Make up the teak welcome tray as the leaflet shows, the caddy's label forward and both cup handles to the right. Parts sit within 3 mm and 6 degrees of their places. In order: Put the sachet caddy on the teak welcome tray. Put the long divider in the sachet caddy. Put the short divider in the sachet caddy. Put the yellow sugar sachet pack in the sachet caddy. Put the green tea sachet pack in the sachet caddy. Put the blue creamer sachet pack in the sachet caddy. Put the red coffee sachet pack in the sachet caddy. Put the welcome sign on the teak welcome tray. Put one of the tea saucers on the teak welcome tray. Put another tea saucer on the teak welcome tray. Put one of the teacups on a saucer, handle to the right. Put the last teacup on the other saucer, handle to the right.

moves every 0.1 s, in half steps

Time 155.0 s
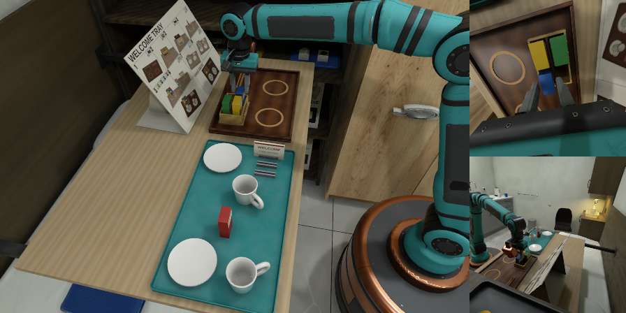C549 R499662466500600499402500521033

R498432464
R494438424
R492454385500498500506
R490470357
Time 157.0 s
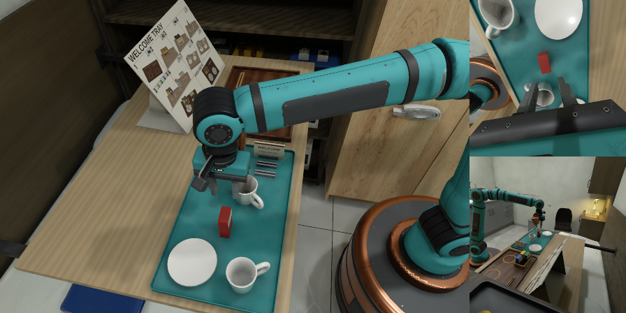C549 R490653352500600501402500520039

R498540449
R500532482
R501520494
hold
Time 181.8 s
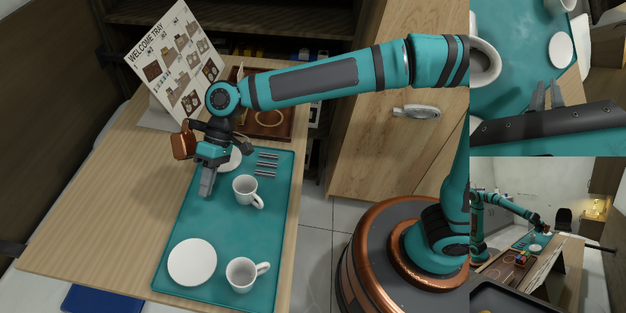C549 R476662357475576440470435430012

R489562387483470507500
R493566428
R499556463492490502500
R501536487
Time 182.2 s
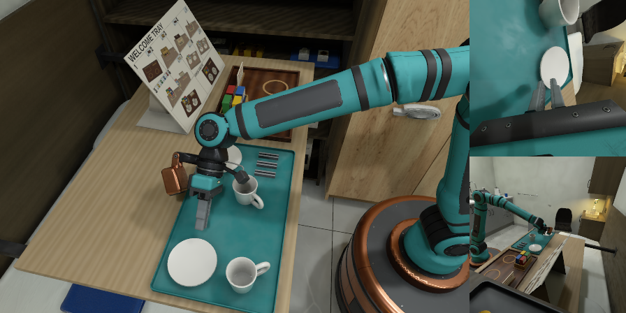C549 R474672343481571432481430431012

hold
hold
hold
hold
hold
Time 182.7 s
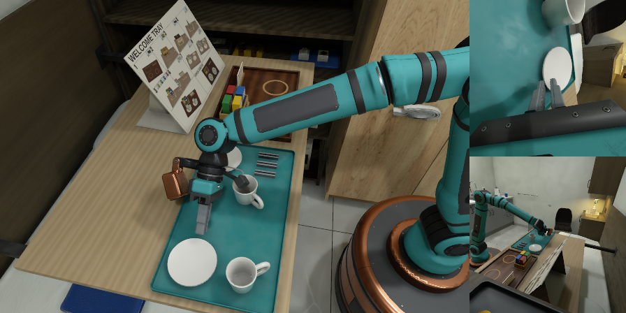C549 R474674342481571432482429432012

R502498501
R503498503
hold
R503498503
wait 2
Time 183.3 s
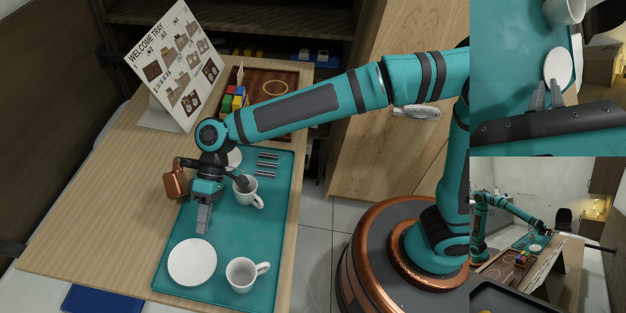C549 R474674342481571432482429432012

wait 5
R501506496
R499514488
R498522484
R495522483
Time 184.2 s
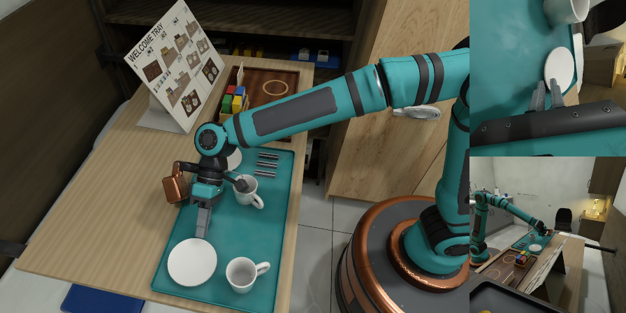C549 R474677341482571432482429432012

R496518485
R496514486
hold
hold
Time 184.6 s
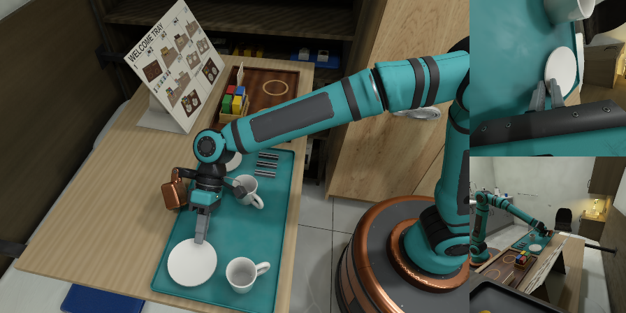C549 R473680339482571432482429432012

R502498499
hold
hold
R502498499500500500488
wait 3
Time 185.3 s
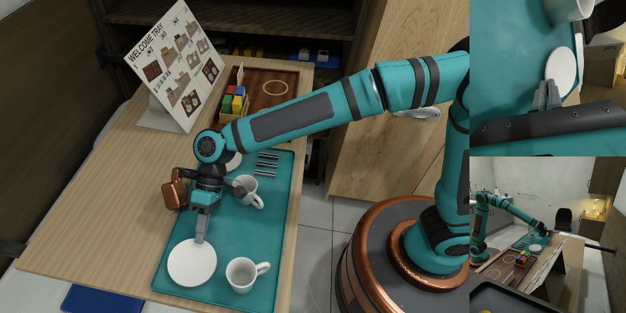C549 R473680339481570431482429432005

R502490499
R502474499
R502454499
R502434501
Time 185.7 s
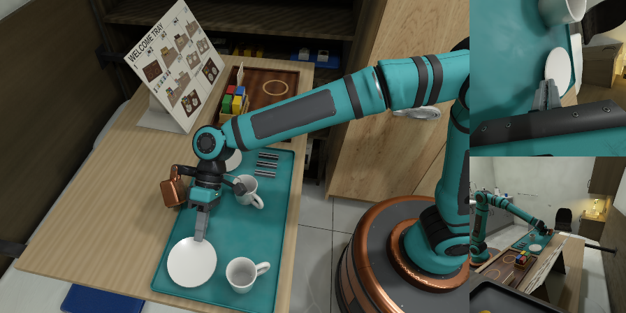C549 R473677338482570431482429432004

R505414509
R509396518
R520388542498500501500
R533392574496500501500
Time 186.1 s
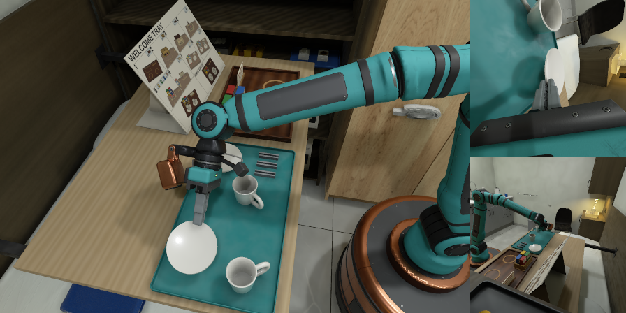C549 R475660342482571432481429432003

R547412603496500501500
R554434624496500501500
R560458635496500501500
R561476641496500501500
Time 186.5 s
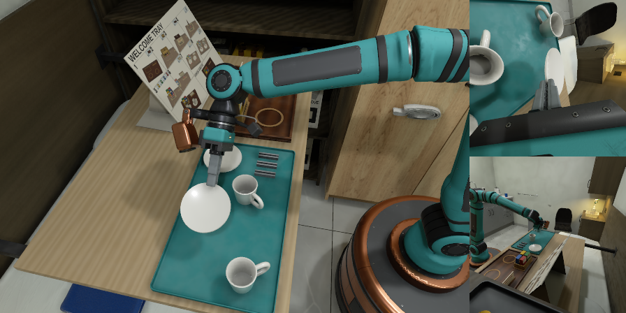C549 R482650359481569430482428433003

R562490645496500501500
R563500647496500501500
R563508647496500501500
R562512645496500501500
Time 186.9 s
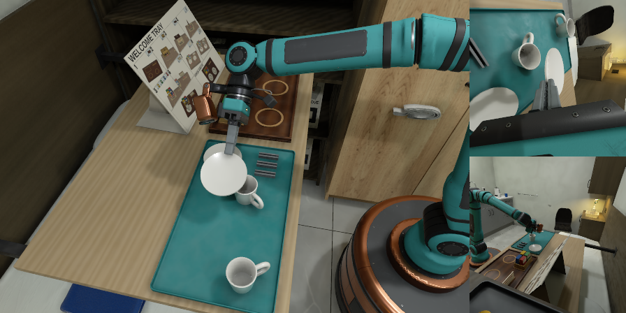C549 R492649383480568429482426435003

R562516645496500501500
R564522642
R564524642496498501500
R562524643496498501500
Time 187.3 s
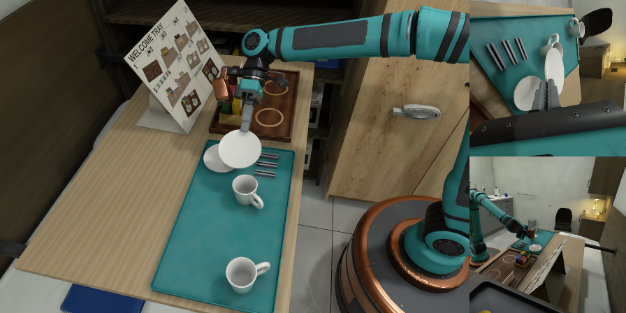C549 R503653409480566427483425437003

R562524645
R561524643496500501500
R563524643496500501500
R563524643496500501500
